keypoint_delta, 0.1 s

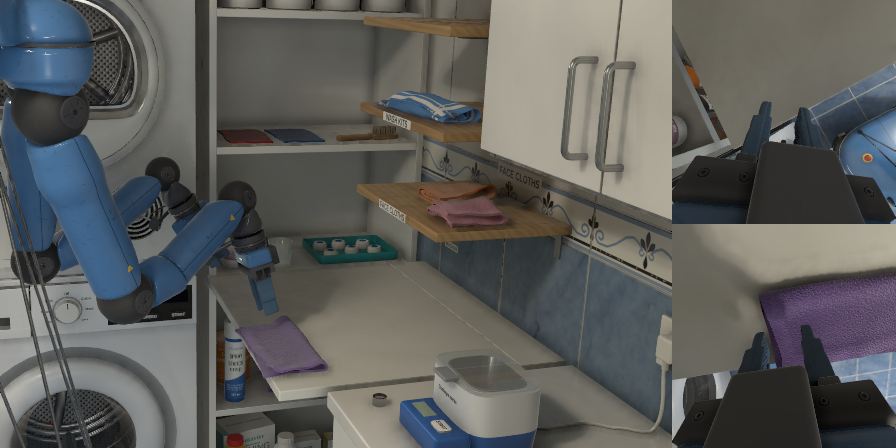R -117 622 1737, 28 96 -3, 36 -13 -92, 39. L -243 592 1962, 52 85 10, -33 31 -89, 29. Base. Camera 677, 1 25 97, 100 -3 0

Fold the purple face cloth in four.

R499500503498501505501501497 L500500503500500499499500499 B500500500
